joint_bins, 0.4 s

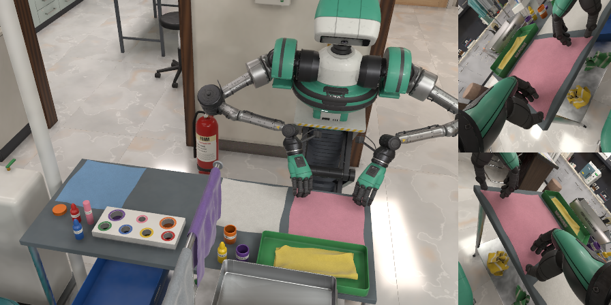R joints 54 59 -79 137 27 -63 54, 361 -79 21, 0 0 -100, 87 50 1, 31, tips 14 24 124, 21 70 125, 4 70 125, -13 70 122, -28 72 110. L joints 45 70 -69 138 32 -55 46, 365 130 21, 1 -1 -100, -87 50 -1, 31, tips 15 -24 124, 21 -70 125, 4 -70 126, -12 -70 122, -27 -72 109. Torso joints 259. Base. Camera 1663 -103 1115, -79 -15 -59, -19 98 1

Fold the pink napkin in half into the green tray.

125 128 127 125 124 131 128 84 128 128 128 128 128 128 128 128 128 128 128 128 128 128 128 126 125 126 123 125 130 126 82 128 128 128 128 128 128 128 128 128 128 128 128 128 128 128 128 128 128 128
